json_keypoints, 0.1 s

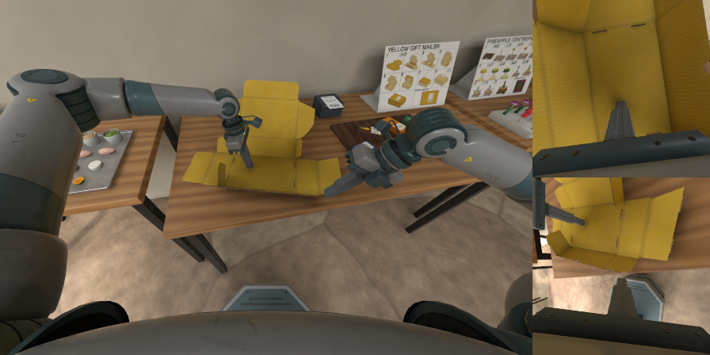R 416 -184 110, 9 46 -88, -9 -88 -47, 0. L 612 66 17, -2 -20 -98, -99 11 -1, 0. Base. Head 0 51. Camera 129 -1 540, 62 0 -78, 0 -100 0
{"right": {"points": [405.1, -240.0, 215.5, 416.7, -175.5, 114.5, 414.8, -193.0, 105.0]}, "left": {"points": [613.7, 90.0, 134.5, 601.8, 67.2, 16.9, 621.6, 65.0, 17.0]}, "base": [0.0, 0.0, 0.000], "head": [0.000, 0.896]}

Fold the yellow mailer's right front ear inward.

{"right": {"points": [405.8, -240.4, 215.1, 417.0, -175.9, 114.0, 415.1, -193.4, 104.6]}, "left": {"points": [613.6, 89.6, 127.5, 600.9, 66.0, 10.1, 620.8, 63.8, 10.1]}, "base": [-0.1, 0.0, -0.001], "head": [0.001, 0.896]}
